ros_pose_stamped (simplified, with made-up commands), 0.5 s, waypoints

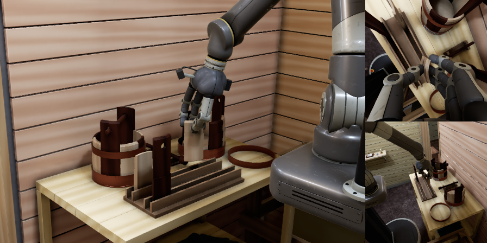R 523 -5 181, 22 16 -96, 82 -56 9, 2, tips 0 -15 175, 30 15 178, 0 11 178, -30 15 178. Base. Camera -373 1008 630, 65 -69 -31, -73 -69 2
pose: {position: {x: 0.5231, y: -0.0054, z: 0.1814}, orientation: {x: -0.873, y: -0.469, z: -0.135, w: 0.020}}
gripper: {position: 0.0024}
thumb: {thumb_x: 0.0000, thumb_y: -0.0149, thumb_z: 0.1753}
index: {index_x: 0.0303, index_y: 0.0146, index_z: 0.1776}
middle: {middle_x: 0.0000, middle_y: 0.0108, middle_z: 0.1779}
ring: {ring_x: -0.0303, ring_y: 0.0146, ring_z: 0.1779}
base: {forward: 0.0000, left: 0.0000, turn_left: 0.000}

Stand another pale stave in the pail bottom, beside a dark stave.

pose: {position: {x: 0.6194, y: -0.1391, z: 0.1722}, orientation: {x: -0.953, y: -0.264, z: -0.150, w: -0.016}}
gripper: {position: 0.0000}
thumb: {thumb_x: 0.0000, thumb_y: 0.0113, thumb_z: 0.1618}
index: {index_x: 0.0303, index_y: 0.0007, index_z: 0.1723}
middle: {middle_x: 0.0000, middle_y: -0.0040, middle_z: 0.1712}
ring: {ring_x: -0.0303, ring_y: -0.0011, ring_z: 0.1718}
base: {forward: 0.0001, left: 0.0000, turn_left: 0.000}
